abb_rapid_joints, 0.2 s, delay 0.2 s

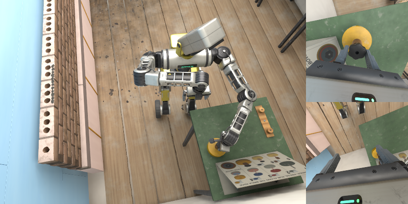R joints 131 12 -91 89 -50 98 -101, 341 9 357, 0 0 -100, 0 100 0, 110. L joints 82 24 -72 63 -103 100 111, 565 173 121, -1 0 -100, -96 27 1, 49. Torso joints 417. Base. Camera 783 -216 1401, -39 -1 -92, 6 100 -3
T_ROB_R: MoveAbsJ [130.7,12.4,-90.8,89.1,-50.1,98.0,-100.6], vmax, fine, tool0;
T_ROB_R: g_MoveTo 110.0;
T_ROB_L: MoveAbsJ [81.7,24.3,-71.9,63.3,-103.5,99.8,111.2], vmax, fine, tool0;
T_ROB_L: g_MoveTo 49.4;
Set_torso [417.3];
Set_base [0.0,0.0,0.0];

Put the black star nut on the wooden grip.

T_ROB_R: MoveAbsJ [130.7,12.4,-90.8,88.9,-50.1,98.0,-100.7], vmax, fine, tool0;
T_ROB_L: MoveAbsJ [82.6,24.9,-74.7,63.6,-101.3,97.9,60.9], vmax, fine, tool0;
T_ROB_L: g_MoveTo 39.5;
Set_base [-0.1,0.0,0.0];
